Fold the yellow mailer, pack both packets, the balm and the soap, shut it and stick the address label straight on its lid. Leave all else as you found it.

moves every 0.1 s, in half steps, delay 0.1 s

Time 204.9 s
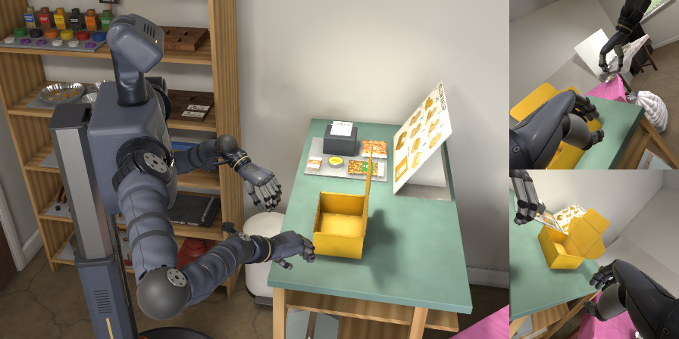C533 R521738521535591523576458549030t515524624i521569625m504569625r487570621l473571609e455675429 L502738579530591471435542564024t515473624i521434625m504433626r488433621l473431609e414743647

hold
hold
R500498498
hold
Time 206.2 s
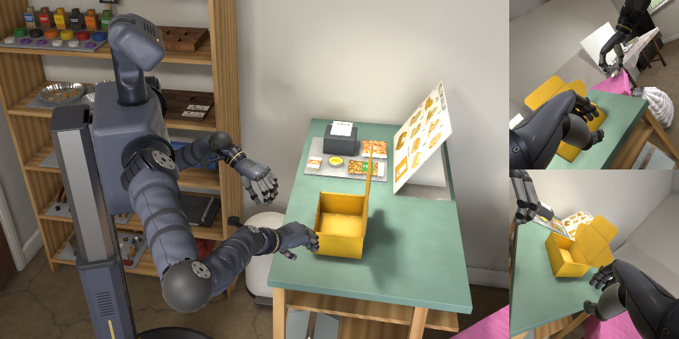C533 R524738531533591526572458555030t515524624i521569625m504569625r487570621l473571609e466675434 L500738587532591473430542558024t515473624i521434625m504433626r488433621l473431609e407743647

B500500562
L499500502 B500500568
B500500574
R501500503 B500500578
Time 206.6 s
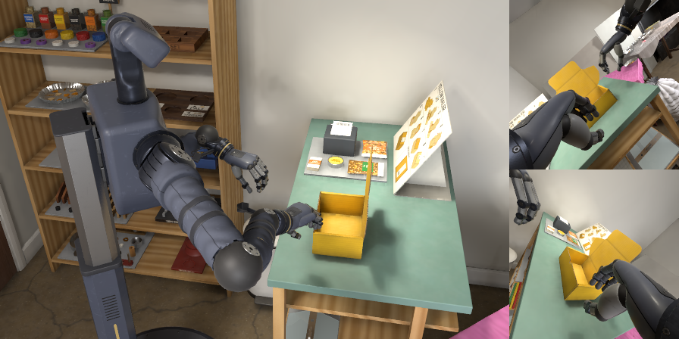C533 R528738556527591532559458569030t515524624i521569625m504569625r487570621l473571609e489675447 L492738606537591481420542542024t515473624i521434625m504433626r488433621l473431609e391743646

B500500580
B500500580
B500500580
L498500499500498500500 B500500580
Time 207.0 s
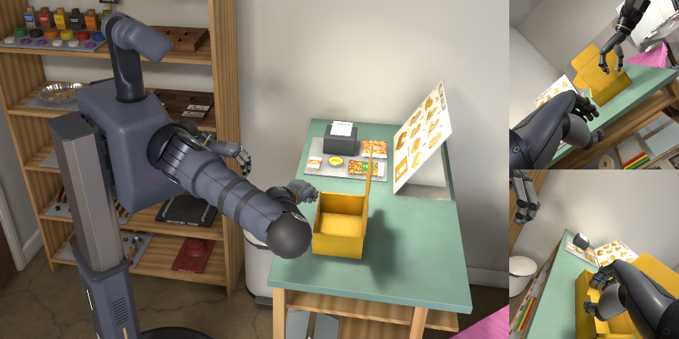C533 R527738582520591537543458580030t515524624i521569625m504569625r487570621l473571609e514676469 L481738623541591489413542524024t515473624i521434625m504433626r488433621l473431609e371743640

B500500577
L500500500500500500500 B500500573
B500500568
B500500562
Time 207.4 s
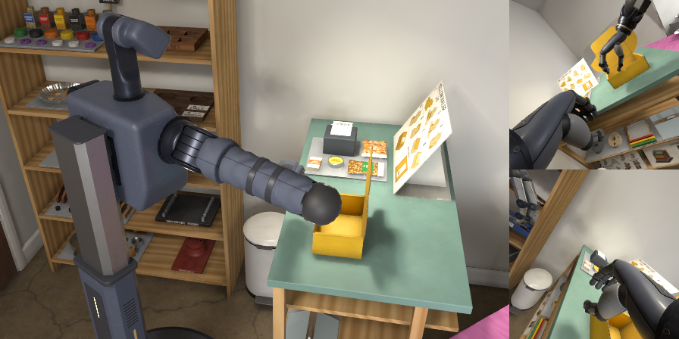C533 R517738612510591541521458588030t515524624i521569625m504569625r487570621l473571609e532676496 L463738640542591500409542501024t515473624i521434625m504433626r488433621l473431609e354743628

R500500497 B500500554
B500500546
B500500538
B500500529
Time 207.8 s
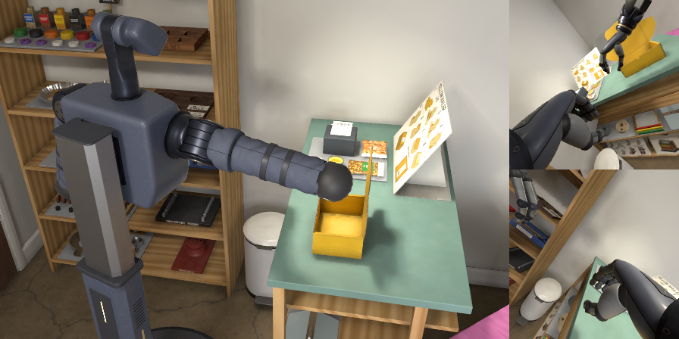C533 R508738628503591542507458590030t515524624i521569625m504569625r487570621l473571609e541675518 L450738647542591506410542486024t515473624i521434625m504433626r488433621l473431609e344743619

B500500518
L502500499 B501500508
R501500497 B505500502
B515500500
